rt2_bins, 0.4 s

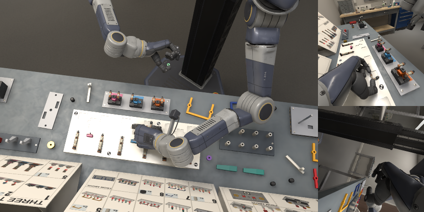R 247 36 93, 1 88 -47, -100 3 4, 19, tips 16 23 107, 17 71 108, 6 44 74, -10 40 66, -21 39 60. L 480 86 21, -42 -24 -87, -49 87 0, 12, tips 18 -27 107, 17 -64 109, 6 -44 66, -9 -40 59, -21 -40 53. Base. Camera 705 274 1006, -30 -19 -93, -60 80 2

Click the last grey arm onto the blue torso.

0 128 128 128 128 128 128 203 128 128 128 128 128 128 128 128 128 128 128 128 128 128 128 128 128 143 128 128 128 255 128 128 128 128 128 128 128 127 126 128 127 127 128 127 126 128 128 128
